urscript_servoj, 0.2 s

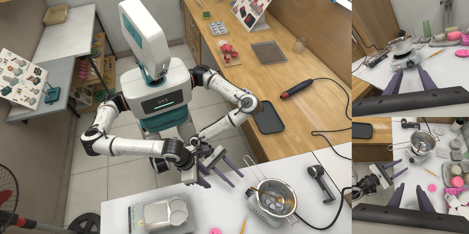R joints 114 14 -96 75 -67 71 -8, 542 51 204, 20 36 -91, 93 -36 6, 41. L joints 97 22 -127 119 24 -106 -56, 548 200 53, 85 42 -32, 38 -91 -16, 52. Torso joints 203. Base. Camera 781 -63 990, -59 10 -80, 32 94 -12
servoj([1.9921, 0.2364, -1.6782, 1.3044, -1.1729, 1.2456, -0.1455]) # right
rq_move(172) # right
servoj([1.6976, 0.3816, -2.2169, 2.0704, 0.4147, -1.8433, -0.9754]) # left
rq_move(151) # left
set_torso([0.203])
set_base([0.000, 0.000, 0.0000])

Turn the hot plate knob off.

servoj([1.9689, 0.2145, -1.6509, 1.2889, -1.2135, 1.1059, -0.0712]) # right
rq_move(186) # right
set_base([0.000, 0.000, 0.0002])
